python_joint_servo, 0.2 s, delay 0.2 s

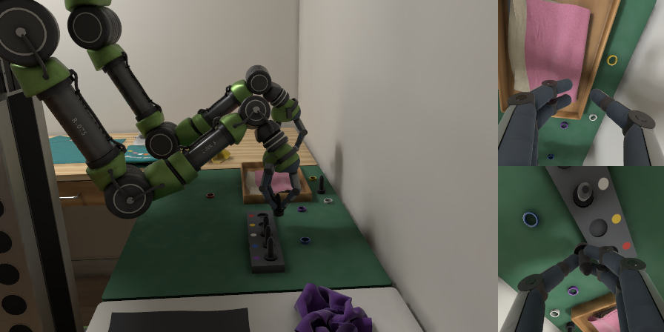R joints -19 17 105 -25 -91 -145, 576 -97 72, -2 1 -100, -92 39 2, 3, tips 0 -9 145, 12 13 147, -12 9 146. L joints -5 21 107 -9 -82 -168, 640 193 127, 12 0 -99, 98 16 12, 23, tips 0 20 145, 12 -19 146, -12 -20 146. Torso joints 554. Base. Camera 465 -1064 509, 3 94 -33, 100 -4 -2
right.servo_j([-0.332, 0.299, 1.828, -0.431, -1.584, -2.537])
right.gripper.move(0.003)
right.move_thumb(0.000, -0.009, 0.145)
right.move_index(0.012, 0.013, 0.147)
right.move_middle(-0.012, 0.009, 0.146)
left.servo_j([-0.086, 0.367, 1.871, -0.166, -1.432, -2.936])
left.gripper.move(0.023)
left.move_thumb(0.000, 0.020, 0.145)
left.move_index(0.012, -0.019, 0.146)
left.move_middle(-0.012, -0.020, 0.146)
torso.move(0.554)
base.move(0.000, 0.000, 0.000)

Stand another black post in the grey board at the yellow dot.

right.servo_j([-0.320, 0.217, 1.940, -0.416, -1.623, -2.558])
right.gripper.move(0.000)
right.move_thumb(0.000, -0.002, 0.142)
right.move_index(0.012, 0.004, 0.144)
right.move_middle(-0.012, 0.005, 0.144)
left.move_thumb(0.000, 0.021, 0.145)
